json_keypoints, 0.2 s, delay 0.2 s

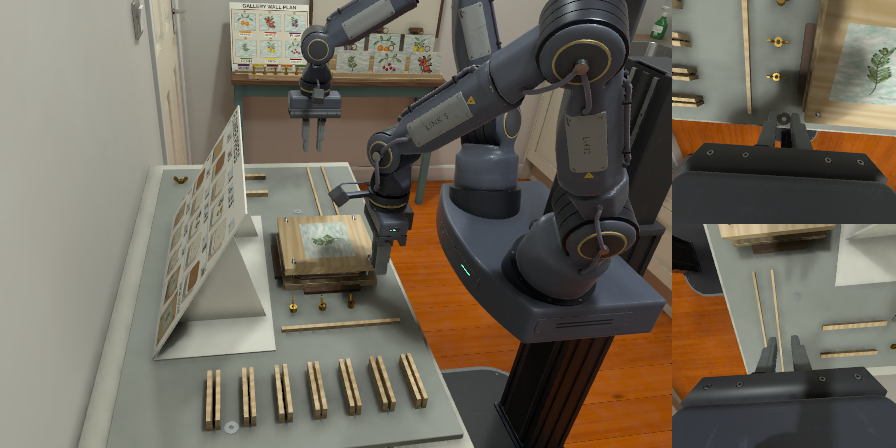R 444 -270 160, 0 0 -100, 100 1 0, 20. L 371 97 94, 0 1 -100, 0 -100 -1, 19. Base. Camera 619 835 656, -18 -83 -53, -98 17 7
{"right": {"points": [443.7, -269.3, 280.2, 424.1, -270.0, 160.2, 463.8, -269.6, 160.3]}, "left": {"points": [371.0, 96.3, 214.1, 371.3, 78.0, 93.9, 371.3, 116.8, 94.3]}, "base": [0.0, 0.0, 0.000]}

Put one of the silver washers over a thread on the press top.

{"right": {"points": [443.8, -269.7, 280.2, 424.2, -270.2, 160.1, 463.9, -269.9, 160.2]}, "left": {"points": [374.5, 41.4, 236.1, 374.5, 31.7, 116.1, 374.6, 52.2, 116.2]}, "base": [0.0, 0.1, 0.000]}
